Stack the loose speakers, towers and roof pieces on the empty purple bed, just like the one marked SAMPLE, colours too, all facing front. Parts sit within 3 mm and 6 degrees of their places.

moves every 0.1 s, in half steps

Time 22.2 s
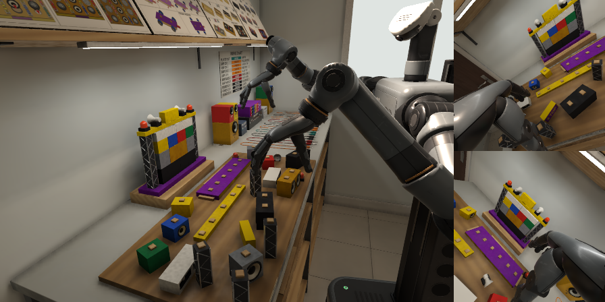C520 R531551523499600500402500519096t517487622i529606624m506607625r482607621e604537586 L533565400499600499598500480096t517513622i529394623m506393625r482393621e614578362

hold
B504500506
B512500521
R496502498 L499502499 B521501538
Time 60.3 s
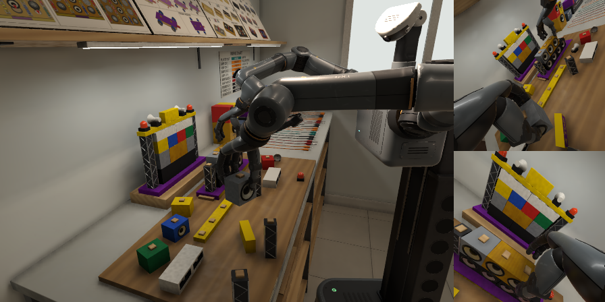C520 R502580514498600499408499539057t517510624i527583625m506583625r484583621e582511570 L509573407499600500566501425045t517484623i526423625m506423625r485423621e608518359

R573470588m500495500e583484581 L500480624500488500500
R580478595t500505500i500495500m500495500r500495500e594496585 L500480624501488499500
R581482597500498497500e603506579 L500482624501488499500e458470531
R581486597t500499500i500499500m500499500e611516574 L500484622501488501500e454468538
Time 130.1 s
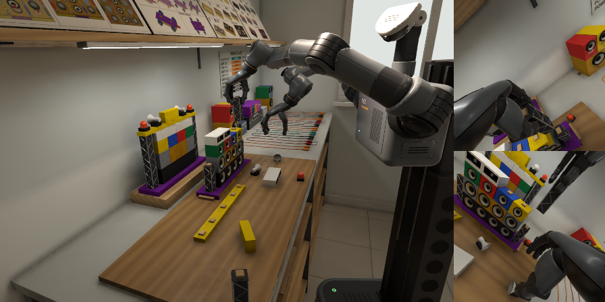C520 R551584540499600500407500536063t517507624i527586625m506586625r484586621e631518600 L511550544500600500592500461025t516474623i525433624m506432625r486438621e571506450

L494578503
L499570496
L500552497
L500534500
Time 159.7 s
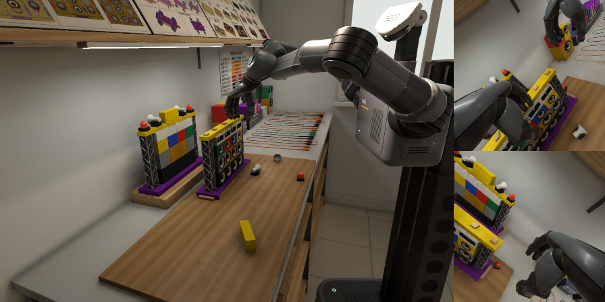C520 R528552563499600499407500537054t517512624i527582625m506582625r484582621e629516599 L514556507500600501572501431041t517482624i526424624m506424625r485424621e569504406

L590554484500548500500e507522446
L591552483500550500500e504526452
L591552483499550499500e504526458
L588554483500550497500e504526466
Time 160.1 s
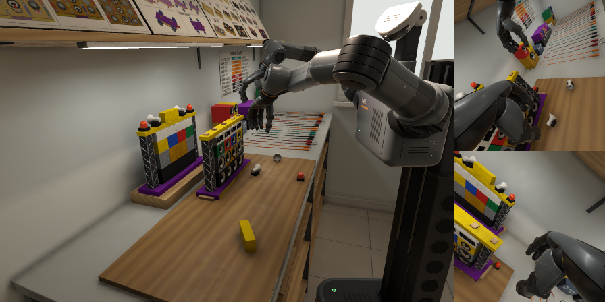C520 R528552563499600499407500537054t517512624i527582625m506582625r484582621e629516599 L534568504499600501542501409041t517482624i526424624m506424625r485424621e571509395

L588556483501550499500
L590554484500548500500
L590554484499548499500
L584560484499546499500e492528488
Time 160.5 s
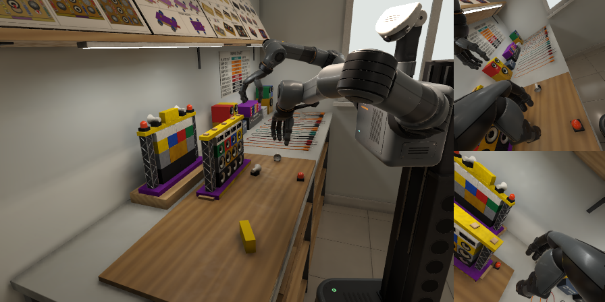C520 R528552563499600499407500537054t517512624i527582625m506582625r484582621e629516599 L556581499499600501502501400041t517482624i526424624m506424625r485424621e571515389

L575568486499542499500e489528497
L557578490500530497500e484534504
L536582494501520499500
L518570496500510500500
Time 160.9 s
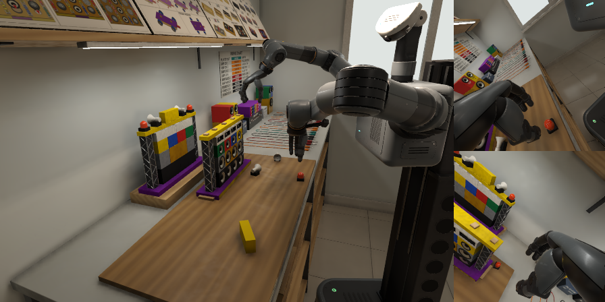C520 R528552563499600500407500537054t517512624i527582625m506582625r484582621e629516599 L568598497499600501478501403041t517482624i526424624m506424625r485424621e568523389

L507552499
L503532500500500500500
L503518500
L500508500
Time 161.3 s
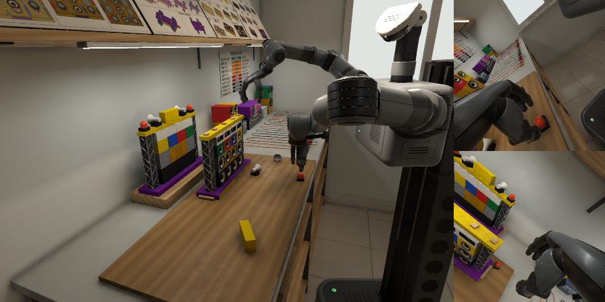C520 R528552563499600500407500537054t517512624i527582625m506582625r484582621e629516599 L570606497500600500476500403041t517482624i526424624m506424625r485424621e566527391

L499504499
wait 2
L500500500
hold
L500502500
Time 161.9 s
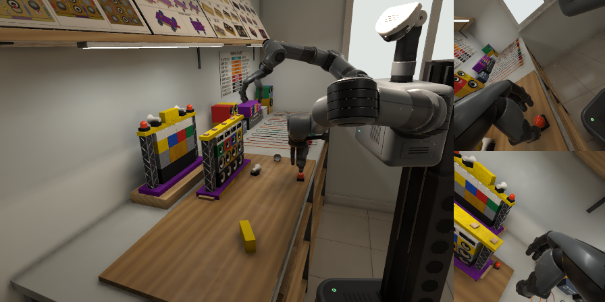C520 R528552563499600500407500537054t517512624i527582625m506582625r484582621e629516599 L569607497499600501476500403041t517482624i526424624m506424625r485424621e566527391

L500512500
L500526500
L501536501e491516511
L503540500t500498500i500502500m500503500r500503500e491516511
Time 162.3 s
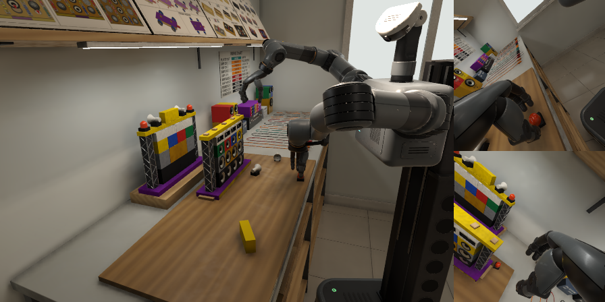C520 R528552563499600500407500537054t517512624i527582625m506582625r484582621e629516599 L569612497500600500476500403041t517482624i526424624m506424625r485424621e564530392

L500536500t500496500i500504500m500505500r500505500
L500528500t500496500m500505500r500505500
L501516499t500496500i500504500m500505500r500505500
Lt500496500i500504500m500505500r500505500
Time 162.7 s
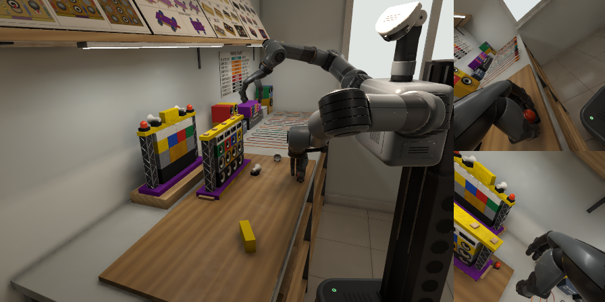C520 R528552563499600500407500537054t517512624i527582625m506582625r484582621e629516599 L570618497499600500476500403032t517478624i526429624m506431625r485431621e563533393

Lt500496500i500504500m500505500r500505500
Lt500495500i500504500m500505500r500505500
Lt500494500i500504500m500505500r500505500
Lt500493500m500505500r500505500
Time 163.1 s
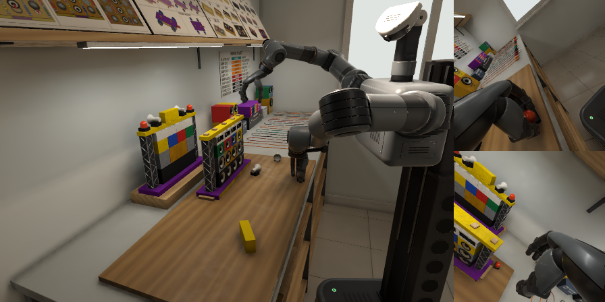C520 R528552563499600500407500537054t517512624i527582625m506582625r484582621e629516599 L570618497499600500476500403026t516477624i525434624m506436625r486437621e563533393

Lt500498499i500504500m500500499r500505500
Lt500495499i500499500m500502499
Lt501488497i500503499m500504498
Lt502481495i500506498m500506498
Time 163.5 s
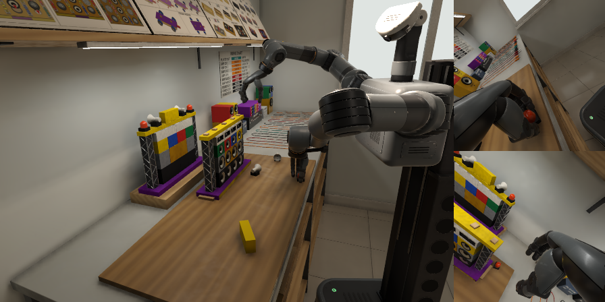C520 R528552563499600500407500537054t517512624i527582625m506582625r484582621e629516599 L570618497499600500476500403024t516476624i525434624m506436625r486441621e563533393

Lt502477494i499509498m500507498
L500498500
R504496499500504500500 L497484500500498500500t502480495
R509496497500510500500 L494464500t502481495i499510497m500509497
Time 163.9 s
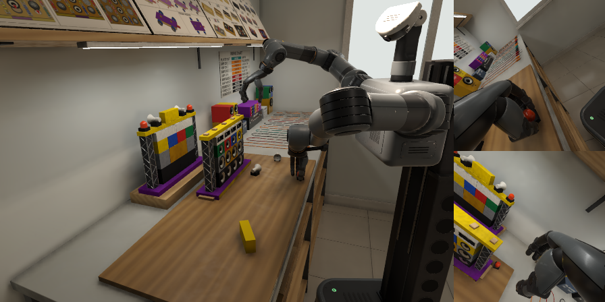C520 R529551563499600499408500539054t517512624i527582625m506582625r484582621e629516599 L569616497499600500477500403023t516473624i525434625m506435626r486441621e563532392

R516514493500522500500 L482440495500492500500
R524538488501534499500 L463422491500482500500
R533560482501548499500 L441422484500472500500
R539572480501558501500 L421430481500464500500e527462477
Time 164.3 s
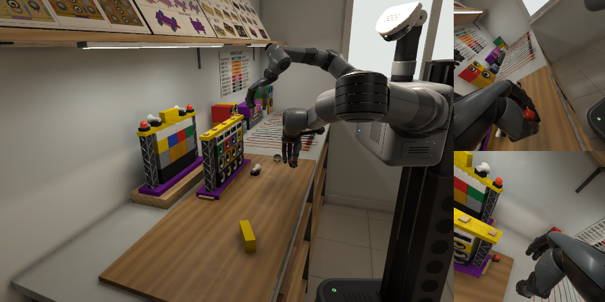C520 R535561560499600500424500565054t517512624i527582625m506582625r484582621e627516599 L559600494499600501493500400023t516473624i525434625m506435626r486441621e568524387

R542578480501562499500e463490491 L411436479500460500500e526466481
R543580481501562499500 L410438478500460500500e522472485
R542578480500564500500 L410438478500460500500
R543580478500564500500 L410438478499458501500
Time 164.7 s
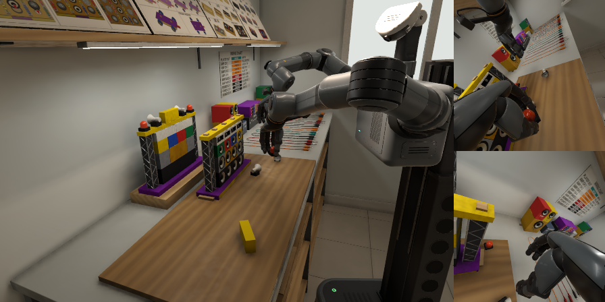C520 R544579556498600500462499593054t517512624i527582625m506582625r484582621e618514596 L539585490499600501524501403023t516473624i525434625m506435626r486441621e573518384

R544580480501564499500 L410438478499458501500
R543578481501562499500 L410438478500460500500
R539572483500558500500 L410438478500460500500e504476513
R534566484500550500500 L411436479499458501500e501474518
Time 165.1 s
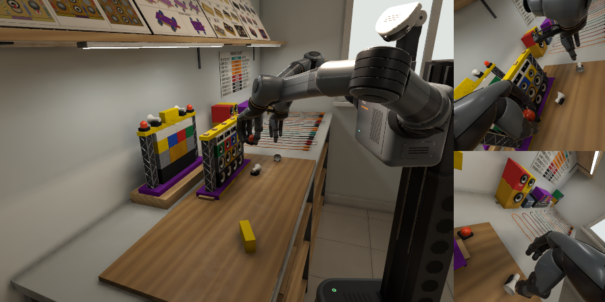C520 R553595552499600501507499600054t517512624i527582625m506582625r484582621e604517592 L519572484500600501554501416023t516473624i525434625m506435626r486441621e575513385

R523556489500532500500 L413436478499458501500e498478521
R510548496499516499500 L413438478500460500500e494480525
R504532499 L411438479500460500500e489482532
R500518500 L411438479500460503500e488482536
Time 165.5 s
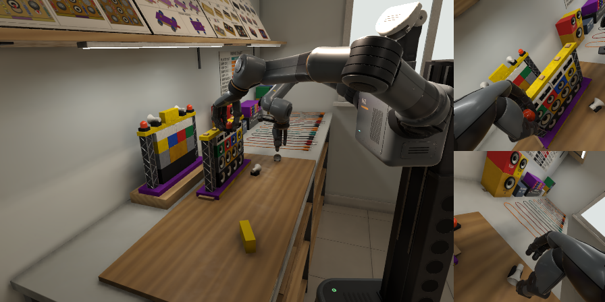C520 R556605551499600501518499598054t517512624i527582625m506582625r484582621e598521590 L500557480500600501577500436023t516473624i525434625m506435626r486441621e573509391

R500510500 L416442478500462503500e486484541
R500504500 L423448480499464501500
L440472486499470501500
L455500490499480501500
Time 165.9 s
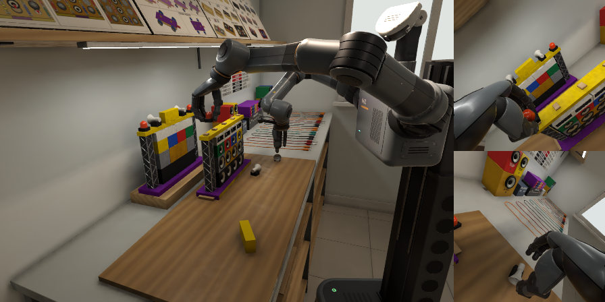C520 R556606551499600500518500598054t517512624i527582625m506582625r484582621e597521590 L484549476500600501590500457023t516473624i525434625m506435626r486441621e570507399

L475524494499488501500
L489538497
L499532499
L500518500
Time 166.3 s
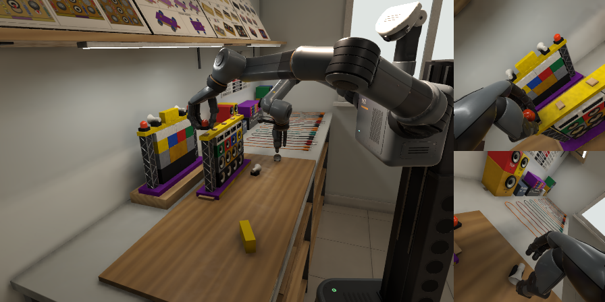C520 R555606551499600500518500598054t517512624i527582625m506582625r484582621e598521590 L482555475500600500592501460023t516473624i525434625m506435626r486441621e568509401

L500508500
L501506501
hold
Lt503482495m500510496
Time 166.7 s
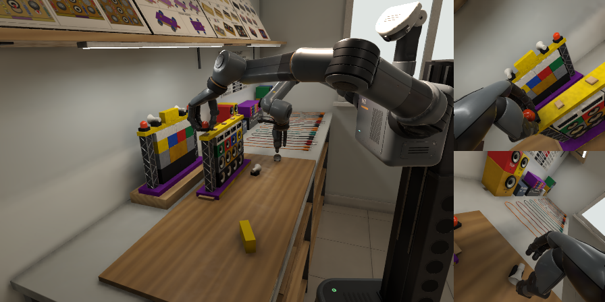C520 R555606551499600500518500598054t517512624i527582625m506582625r484582621e598521590 L482556475499600500592501460023t516473624i525434625m506435626r486441621e568510400

hold
hold
hold
R500512500501502501500 L501500499500502503500
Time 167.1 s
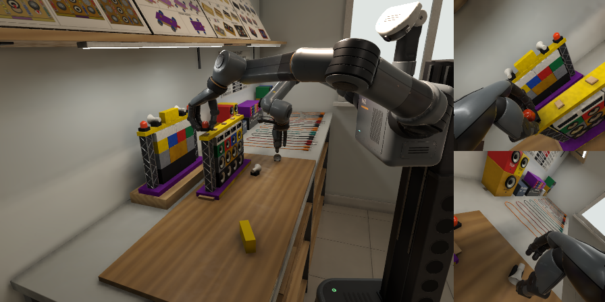C520 R555606551499600501518500598054t517512624i527582625m506582625r484582621e598521590 L482556475499600500592501460023t517474624i525434625m506435625r486441621e568510400

R500524500 L503502497500504503500
R501530499 L503506497
R501534499t500503500i500497500m500497500r500497500 L501506499500502500500
R500530500t500505500i500495500m500495500r500495500 L500510500
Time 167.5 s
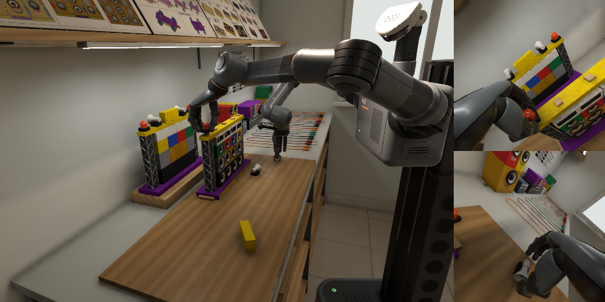C520 R556613551499600501519499598051t517513624i527580625m506581625r484581621e595524589 L482557475498600500591502458023t517474624i525434625m506435625r486441621e568510399

R501524501t500505500m500495500e492504494 L500512500e501498501
R500514500t500504500i500495500m500495500r500495500 L501514501
Rt500504500i499495500m500495500r500495500 L501510501
Rt500504500i499494500m500495500r500495500 L501508499
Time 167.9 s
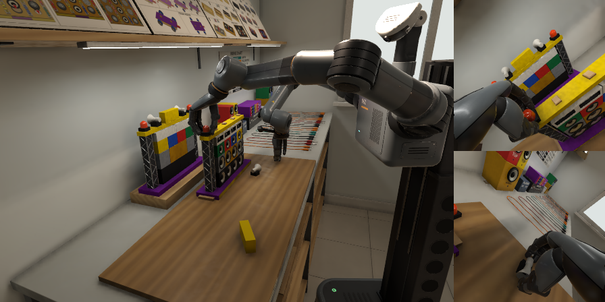C520 R556615551499600501519499598040t517518624i526574625m506574625r485574621e593525588 L482560475498600500591502458023t517474624i525434625m506435625r486441621e568510399

Rt500504500i499494500m500495500r500495500
Rt500499500i500499500m500498500r500495500
Rt500507499i500496499r500495500
Rt501514497i499493498m500498499
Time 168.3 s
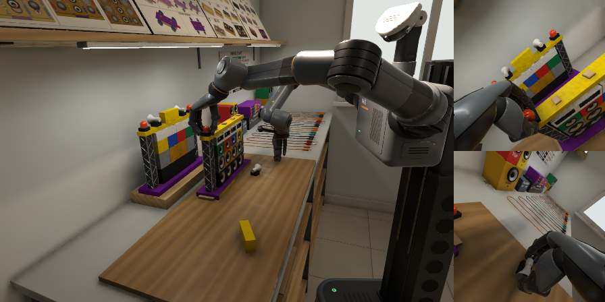C520 R556615551499600501519499598037t517518624i526572625m506572625r485568621e593525588 L482560475498600500591502458023t517474624i525434624m506435625r486441621e568510399

Rt501520496i499490498m500496499
R500496500t502518496m500495498 L500500500t501486497i499508498m500507497
R500482500t502518496i499488497m500493498r500498500 Lt500495499i500503499m500503499
R500462500 L500498500t500501500i500499500m500499500r500499500
